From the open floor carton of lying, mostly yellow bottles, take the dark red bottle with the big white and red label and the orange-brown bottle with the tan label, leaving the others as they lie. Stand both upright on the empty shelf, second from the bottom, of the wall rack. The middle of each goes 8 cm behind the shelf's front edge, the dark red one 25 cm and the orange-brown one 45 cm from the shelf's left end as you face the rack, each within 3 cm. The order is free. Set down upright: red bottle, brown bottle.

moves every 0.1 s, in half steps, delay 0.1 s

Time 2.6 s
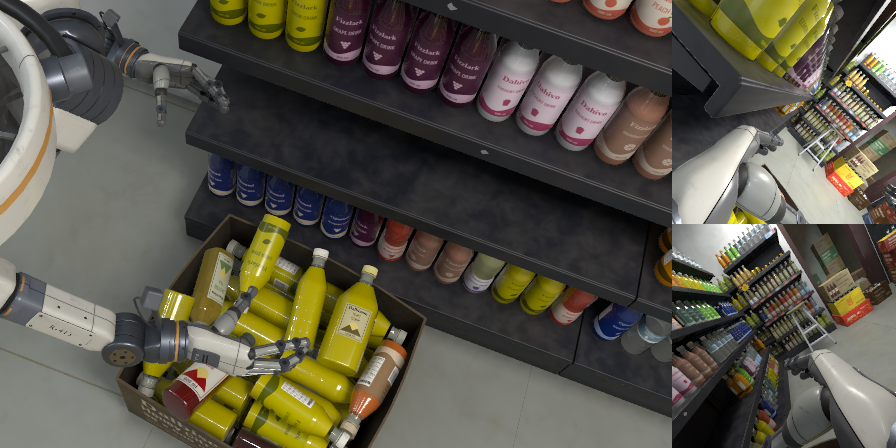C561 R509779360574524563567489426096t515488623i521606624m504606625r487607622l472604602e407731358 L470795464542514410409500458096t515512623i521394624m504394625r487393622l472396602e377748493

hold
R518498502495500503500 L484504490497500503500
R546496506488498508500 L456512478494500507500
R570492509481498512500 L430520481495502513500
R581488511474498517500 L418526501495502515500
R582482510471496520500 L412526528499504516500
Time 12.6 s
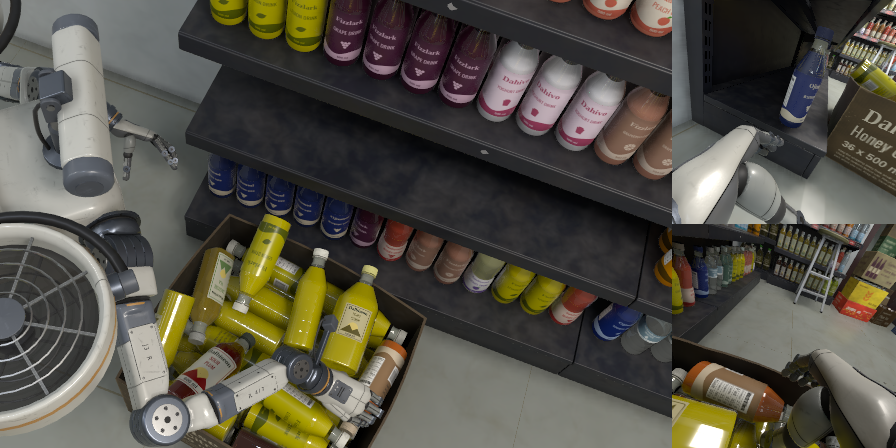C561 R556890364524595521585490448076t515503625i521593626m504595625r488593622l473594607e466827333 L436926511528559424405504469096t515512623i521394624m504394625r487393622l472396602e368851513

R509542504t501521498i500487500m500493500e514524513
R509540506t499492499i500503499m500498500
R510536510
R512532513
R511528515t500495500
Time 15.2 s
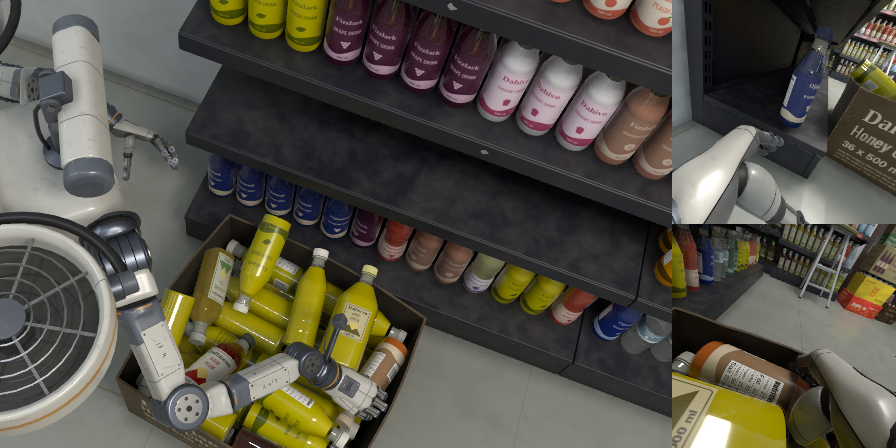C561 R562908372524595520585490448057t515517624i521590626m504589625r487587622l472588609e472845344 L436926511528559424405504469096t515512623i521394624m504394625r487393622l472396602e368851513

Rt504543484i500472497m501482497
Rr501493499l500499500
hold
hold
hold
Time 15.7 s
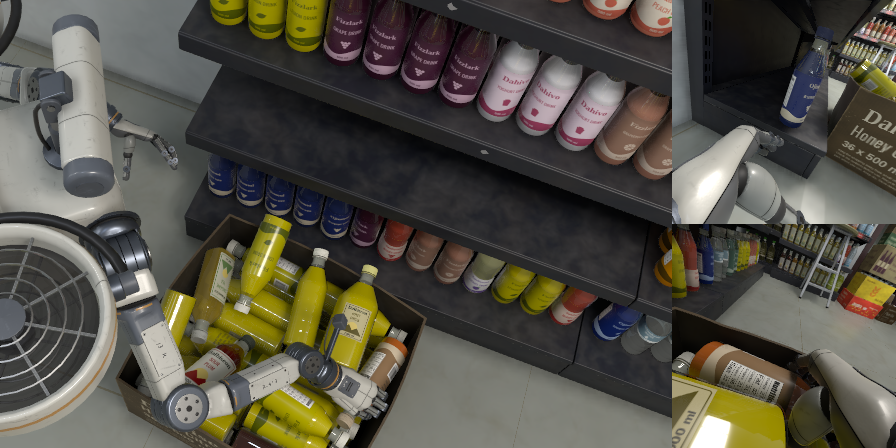C561 R562908372524595520585490448057t516517624i521589625m504588625r487586621l473585610e472845344 L436926511528559424405504469096t515512623i521394624m504394625r487393622l472396602e368851513

hold
R502496500
hold
hold
hold
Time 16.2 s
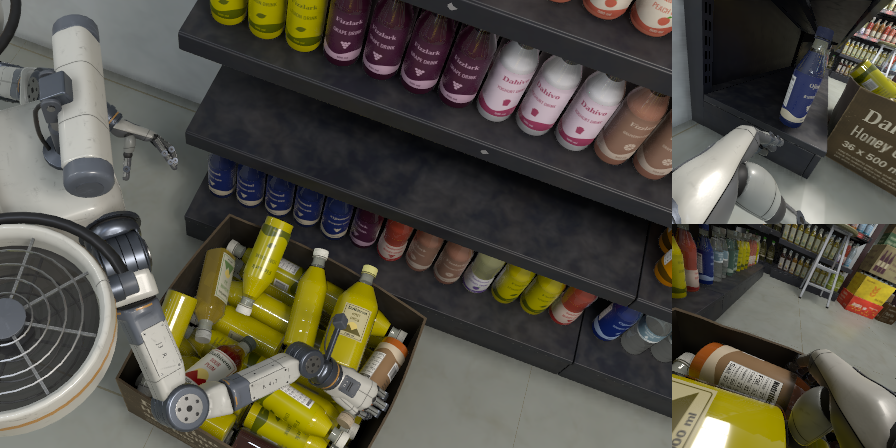C561 R562907372524595520585490448057t516517624i521589625m504588625r488586621l473585610e472845344 L436926511528559424405504469096t515512623i521394624m504394625r487393622l472396602e368851513

hold
R499488496490500508500
R496478491480500516500
R496470491471500518500
R495468493468500518500
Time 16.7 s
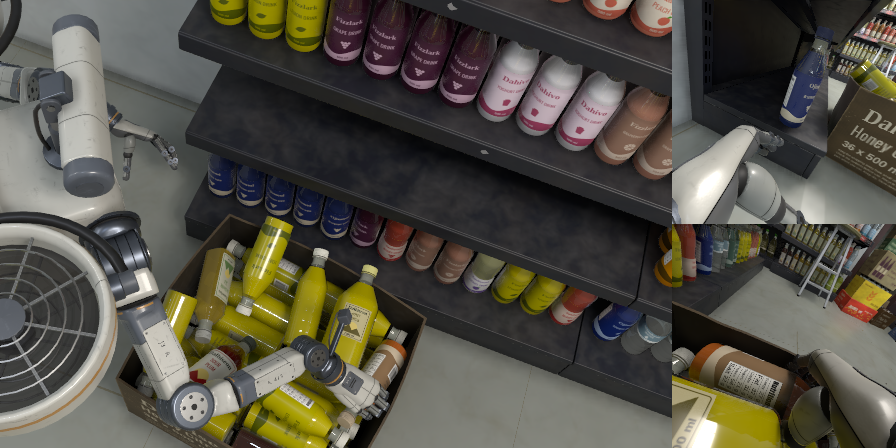C561 R561905371517598510585491449057t516517624i521589625m504588625r488586621l473585610e474843344 L436926511528559424405504469096t515512623i521394624m504394625r487393622l472396602e368851513

R497464495466498513500
R498464498465496511500
R502466502464492506500
R501468504465490503500
R502472509465488501500
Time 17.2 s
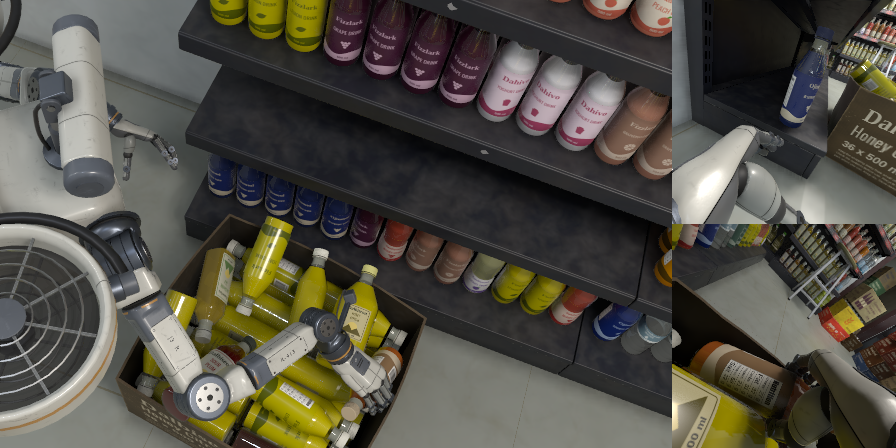C561 R561896369507597478589484457057t517517624i521589625m504588625r488586621l473585610e481842348 L436926511528559424405504469096t515512623i521394624m504394625r487393622l472396602e368851513

R506476511466486499500
R509478514466484499500
R511482517467482499500
R510486519467480499500
R510488519467480499500t501544483i499474497m500484497r501493500l500499500
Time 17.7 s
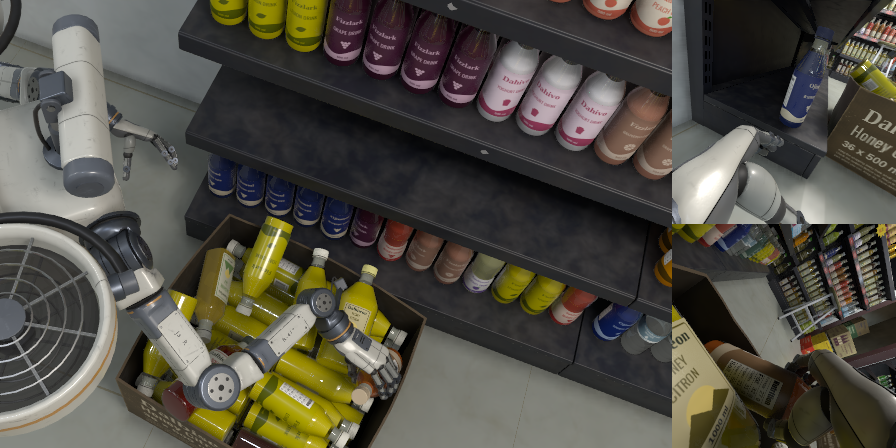C561 R563890372514586451593472478057t517517624i522589625m505588625r488586621l473585610e485844353 L436926511528559424405504469096t515512623i521394624m504394625r487393622l472396602e368851513

R514488521469480500500
R515490524471478502500
R515490526471478504500
R515492524471478504500
R516492522471476504500
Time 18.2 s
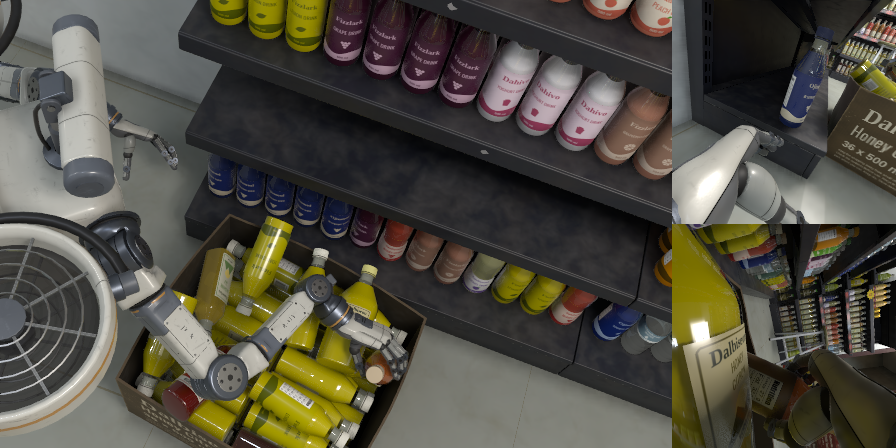C561 R567887377524569432596471505057t517517624i521589625m504588625r488585622l473584610e488845357 L436926511528559424405504469096t515512623i521394624m504394625r487393622l472396602e368851513

R514488521472476504500
R510474519474474505500e508482493
R510458512477472503500e505470478
R505442505479470502500e499460465
R502430502481468502500
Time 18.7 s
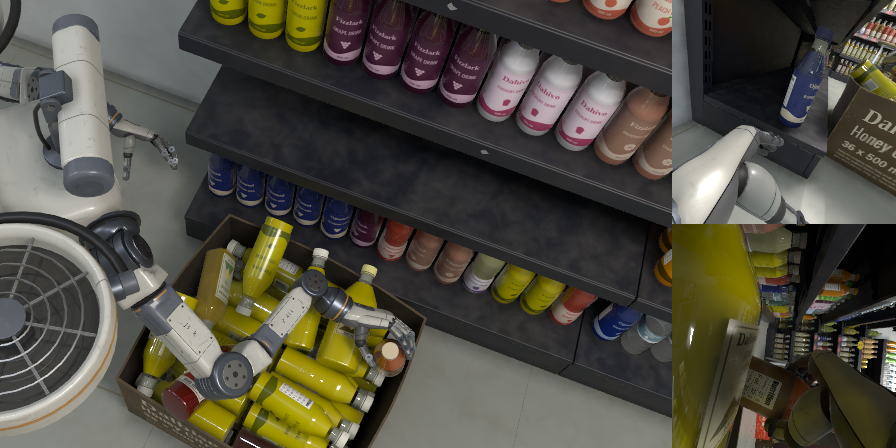C561 R571880382540552425591480535056t516517624i522589625m505588625r488585622l473584610e490842357 L436926511528559424405504469096t515512623i521394624m504394625r487393622l472396602e368851513

R498414498481470502500
R497406495485472503500
R497408493487476501500
R496420491492482500500
R497454495496490501500
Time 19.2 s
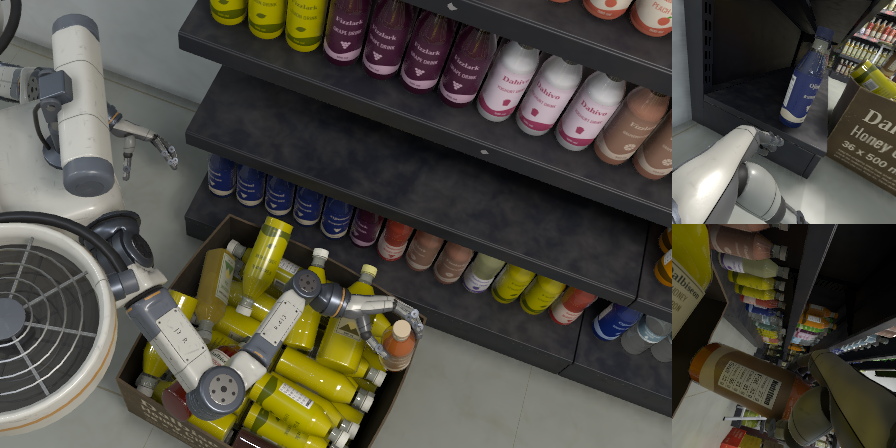C561 R571857381558542431579489560056t517517624i522590625m504588625r488585622l473584610e487827345 L436926511528559424405504469096t515512623i521394624m504394625r487393622l472396602e368851513

hold
R500498500
hold
R500496502
R497486514500494502500
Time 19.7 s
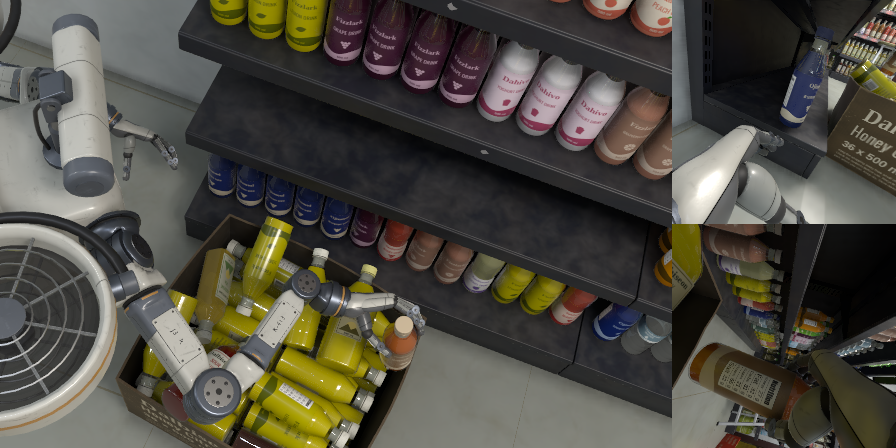C561 R571853380560542432578490562056t517517624i522590625m504588625r488585622l473584610e486823342 L436926511528559424405504469096t515512623i521394624m504394625r487393622l472396602e368851513

R494472527499486504500
R494460536497480503500
R493456543495476505500
R490450547495472505500
R487448552497468505500
